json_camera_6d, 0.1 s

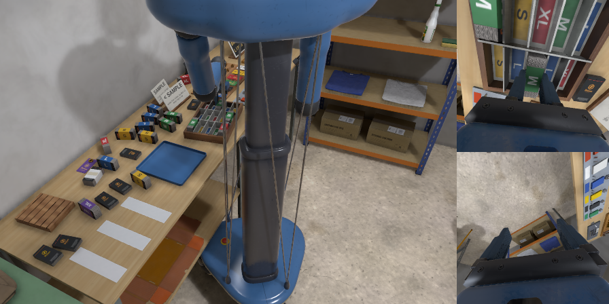R 382 -373 1677, 10 53 84, -71 -55 43, 94. L -42 -257 1857, 3 77 64, -96 -15 23, 30. Base. Camera 1040, -3 -77 -63
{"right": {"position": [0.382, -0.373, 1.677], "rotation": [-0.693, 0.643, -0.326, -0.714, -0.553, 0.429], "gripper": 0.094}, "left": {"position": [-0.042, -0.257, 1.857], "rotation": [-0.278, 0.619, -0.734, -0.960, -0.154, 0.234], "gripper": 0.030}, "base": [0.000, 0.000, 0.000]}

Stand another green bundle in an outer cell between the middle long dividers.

{"right": {"position": [0.382, -0.373, 1.677], "rotation": [-0.693, 0.643, -0.325, -0.714, -0.553, 0.429], "gripper": 0.094}, "left": {"position": [-0.042, -0.257, 1.857], "rotation": [-0.278, 0.620, -0.734, -0.960, -0.154, 0.234], "gripper": 0.046}, "base": [0.000, 0.000, 0.000]}
